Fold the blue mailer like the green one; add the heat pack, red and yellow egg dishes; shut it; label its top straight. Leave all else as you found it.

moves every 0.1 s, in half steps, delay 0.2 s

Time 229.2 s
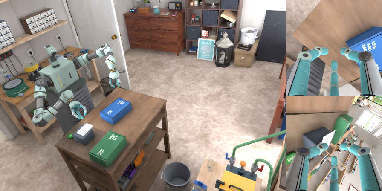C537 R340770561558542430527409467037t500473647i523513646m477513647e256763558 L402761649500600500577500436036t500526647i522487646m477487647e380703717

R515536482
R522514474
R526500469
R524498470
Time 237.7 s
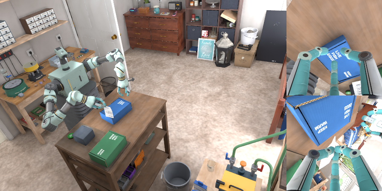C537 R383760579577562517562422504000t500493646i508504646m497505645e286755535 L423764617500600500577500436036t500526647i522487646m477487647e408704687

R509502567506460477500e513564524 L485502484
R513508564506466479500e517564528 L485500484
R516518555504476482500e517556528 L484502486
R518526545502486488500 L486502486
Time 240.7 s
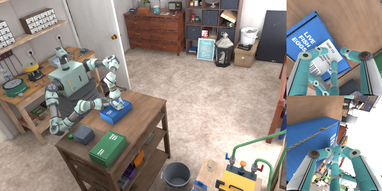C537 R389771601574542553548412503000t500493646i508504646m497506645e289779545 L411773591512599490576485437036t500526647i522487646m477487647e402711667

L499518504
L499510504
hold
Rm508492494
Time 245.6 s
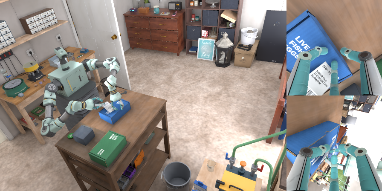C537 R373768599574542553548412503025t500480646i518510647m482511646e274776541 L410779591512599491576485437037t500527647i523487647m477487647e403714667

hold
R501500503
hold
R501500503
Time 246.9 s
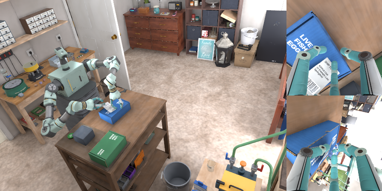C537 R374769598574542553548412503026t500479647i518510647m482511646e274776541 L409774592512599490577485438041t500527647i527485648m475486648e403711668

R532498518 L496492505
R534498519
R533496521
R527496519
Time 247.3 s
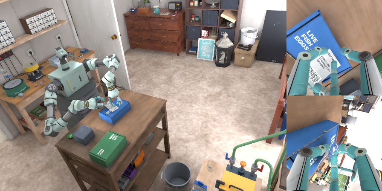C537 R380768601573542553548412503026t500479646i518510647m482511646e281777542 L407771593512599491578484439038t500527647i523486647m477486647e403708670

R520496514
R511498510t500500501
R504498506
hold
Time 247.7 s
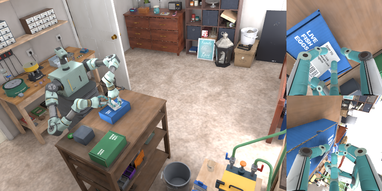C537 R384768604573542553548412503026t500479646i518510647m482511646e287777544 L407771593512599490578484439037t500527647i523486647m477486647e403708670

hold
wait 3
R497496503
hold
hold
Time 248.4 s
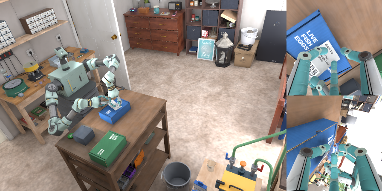C537 R384768604574542553548412503026t500479647i518510647m482511646e287777544 L407771593512599490578484439037t500527647i523486647m477486647e403708670

hold
R500502504 L499504504
R500508504 L499512502
R502514507t500501499 L501522503
R502514507 L501526503
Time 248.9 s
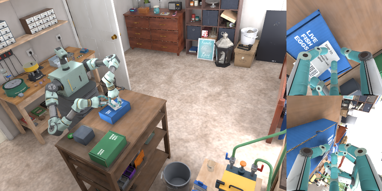C537 R384769604574542553548412503026t500479647i518510647m482511646e287778544 L407772593512599490578484439037t500527647i523486647m477486647e403709670

R500510504 L500526504
L499522504
hold
Rt500499500
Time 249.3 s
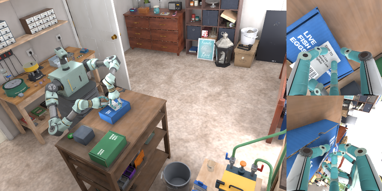C537 R384771604573542553548412503025t500480646i518510647m482511646e286779545 L407776593512599491578485439037t500527647i523486647m477486647e403711669

Rt500499501
L499498502
hold
hold
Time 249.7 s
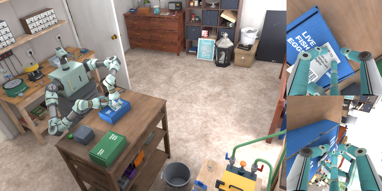C537 R384771604574542553548412503026t500479646i518510647m482511646e286779545 L407778593512599491578484439037t500527647i523486647m477486647e404713669

hold
R499496502500498500500
R500496500500496500500
R498496499500496500500
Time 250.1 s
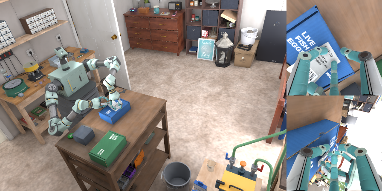C537 R384771604573542553548412503026t500479647i518510647m482511646e286779545 L407778593512599491578484439037t500527647i523486647m477486647e404713669

R498498499500496500500
L499498504
L499500504
L499504504
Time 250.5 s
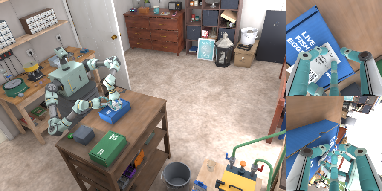C537 R384771604572542555548412504026t500479647i518510647m482511646e286779544 L407778593512599491578484439037t500527647i523486647m477486647e404713669

Rt500500499 L499508504
L499512504
L499514502
L501516503
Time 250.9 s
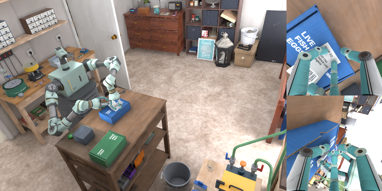C537 R384771604572542555548412504026t500479647i518510647m482511646e286779544 L407779593512599490578484439037t500527647i523487646m477487647e404713669

Rt500501500 L501516503
hold
Rt500502500
hold
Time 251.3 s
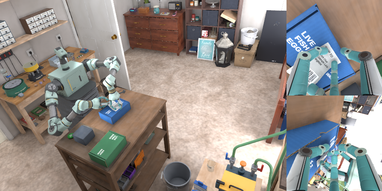C537 R384771604572542555548412504026t500478646i518510647m482511646e286779544 L407779593512599490578484439037t500527647i523487646m477487646e404713669

Lm500499501
hold
Li500499502
R500498500 Li500498502m500499502
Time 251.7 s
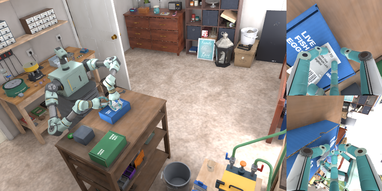C537 R384771604572542556548412504025t500480647i518510647m482511646e286779544 L407779593512599490578485439037t500527647i523487646m477487646e404713669

hold
hold
Rt500499500
Lm500498502
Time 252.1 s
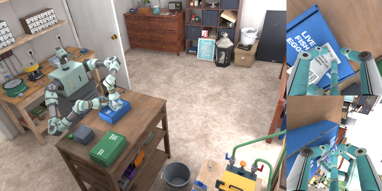C537 R384771604572542556548412504025t500480646i518510647m482511646e286779544 L407779593512599490578485439037t500527647i523487646m477487646e404713669

Lm500498501
hold
R499498502 Li499497502
R497498503
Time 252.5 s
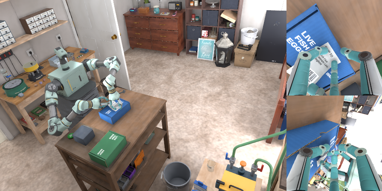C537 R384771604572542556548412504026t500479647i518510647m482511646e286779544 L407779593512599490578485439037t500527647i523487646m477487647e404713669

R493498506
R490498509 Lm500498501
R488498510 Lm500498501
R485496512t500502499
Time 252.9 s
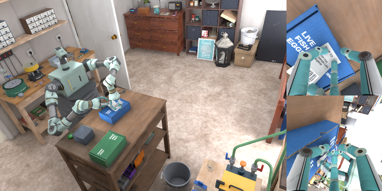C537 R384771604572542555548412504027t500478647i518510647m482511646e285779544 L407779593512599491578485439037t500527647i523487647m477487647e404713669

R485494512
R487496506 Li501498501
hold
R499500502
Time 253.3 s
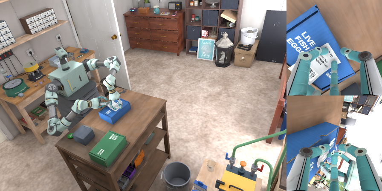C537 R381771605572542555547412504026t500479646i518510647m482511646e284779544 L407779593512599491578484439037t500527647i522487647m477487647e404713669

hold
hold
R489492494e492498497 L501506503
R475484482497498501500e476488489 L499496504
R459476461493496502500 L487490512
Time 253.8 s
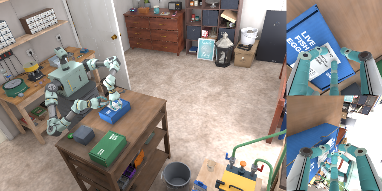C537 R381771606572542555548412504026t500479646i518510647m482511646e284779544 L407779593512599490578485439037t500527647i523487646m477487647e404713669

R448468445486492503500 L475488521
R440462425476484508500 L475498521i501500500m500500499
R437460411468478512500 L485510512i500501499m500501499
R439458401465474513500 L496514505i500502499
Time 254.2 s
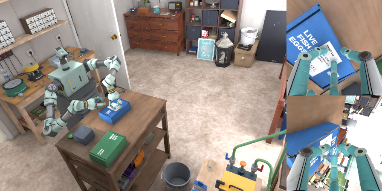C537 R375768599570545555549413509026t500479646i518510647m482511646e277774540 L405778595512599491578485439038t500527647i523485648m477485648e404712671

R439458399465472513500 Lm500501500
R439458399467468514500 L495494507m500501500
R440458401469468514500 L490486511
R446462414474470514500 L480488518
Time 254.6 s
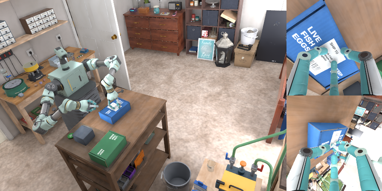C537 R362761580558561554551421535026t500479646i518511647m482511646e268756533 L403779596512599490578484439038t500527647i523486646m477486646e405712671

R455468430477474511500 L475498523
R472480460 L478510520
R488490485 L490512511
L499504504
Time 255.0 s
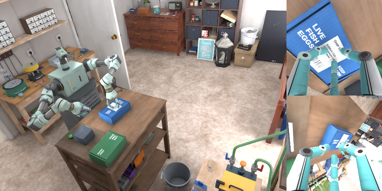C537 R351754561541576551547435559026t500479646i518511647m482511646e265743531 L400778599513599490578484439037t500527647i523487647m477487647e406711674

R501498503499500502500 L499492504
L486486514
R500498504 L472482524
L472494524
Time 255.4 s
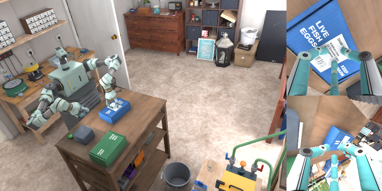C537 R350754560540577551547436560026t500479646i518511647m482511646e266743531 L399779600512599491578484439037t500527647i523487647m477487646e406711674

L481510517
L493518508
L499514504
L501496503
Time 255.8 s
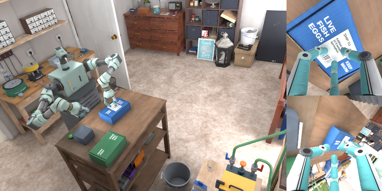C537 R350754561539577551547436560026t500479646i518511647m482511646e266743531 L395779603513599490578484439037t500527647i523487647m477487646e407711676

L499486504
L484482515
L469486527
L471502526
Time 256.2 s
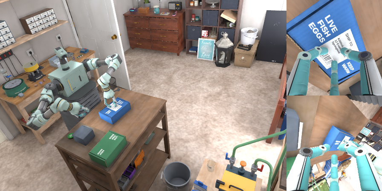C537 R350754560539577551547436560026t500479646i518511647m482511646e266743531 L395779603512599491578485439037t500527647i523487647m477487646e406711676

L486516514
L497518503
hold
L499484502
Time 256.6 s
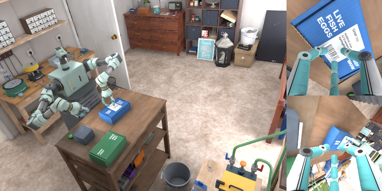C537 R350754561539577551547436560026t500479646i518511647m482511646e266743531 L390779606513599490578484439037t500527647i523487647m477487646e407711678

L499462502
L499448502
L499450504
L499468504
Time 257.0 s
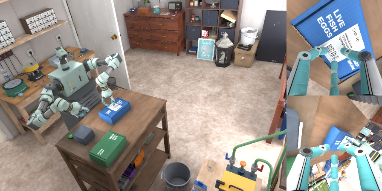C537 R350754560539577551547436560026t500479646i518511647m482511646e266743531 L390777606512599491578485439037t500527647i523487647m477487646e407709678

hold
L499496502
hold
hold
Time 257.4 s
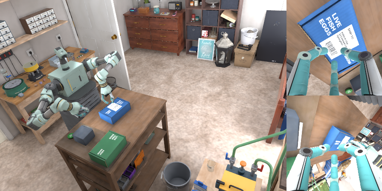C537 R350754560539577551547436560026t500479646i518511647m482511646e266743531 L390770606512599490578484439037t500527647i523487647m477487646e406705678

R497492503t500491500i508504500m492504500 L513486522t500508500i507496500m493496500
R494488500t500483500i515508500m485508500 L529472543t500515500i512493500m487492500
R490482498 L548456567m488493500
R487480500m491505500 L556448578
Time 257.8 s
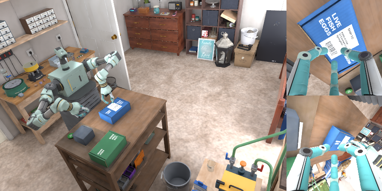C537 R350754560539577551547436560033t500475646i521512647m479512646e265742531 L392769608513599491578484439044t500530647i526485647m474485647e407704682

R485480499 L563444585
R486480497 L563444585
R487478495 L563446585i501499500
R487478495 L561446582
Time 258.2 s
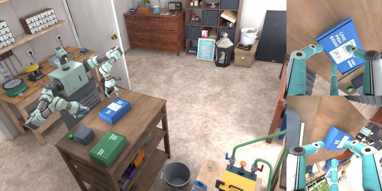C537 R348750560539577551547436560059t500463646i532518647m468518646e264740531 L403760622512599490578484439066t500541647i535480647m465480647e409699699

R488482498 L554452573
R492484499 L543462558
L524476534
R497494501
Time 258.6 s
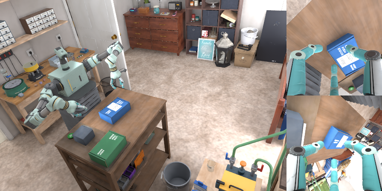C537 R346747558539577551547436560059t500463646i533519647m467519646e263739531 L413752635512599490578484439067t500541647i536479647m464479647e409696712

L500496504
hold
hold
hold
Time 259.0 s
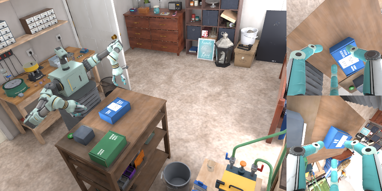C537 R345747558539577551547436560059t500463646i533519647m467519646e262738531 L416749639512599490578485439067t500541647i536479647m464479647e409695716

hold
R498496506
hold
hold
hold
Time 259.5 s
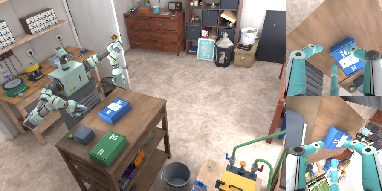C537 R345746558539577551547436560059t500463646i533519647m467519646e262738531 L416749639512599490578485439067t500541647i536479647m464479647e409695716

hold
hold
hold
hold
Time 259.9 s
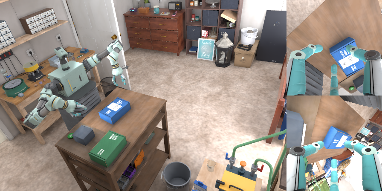C537 R345746558539577551547436560059t500463646i533519647m467519646e262738531 L416749639512599490578485439067t500541647i536479647m464479647e409695716

hold
hold
hold
hold
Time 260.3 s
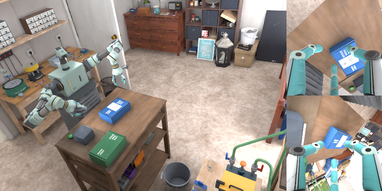C537 R345746558539577551547436560059t500463646i533519647m467519646e262738531 L416749639512599490578485439067t500541647i536479647m464479647e409695716

done
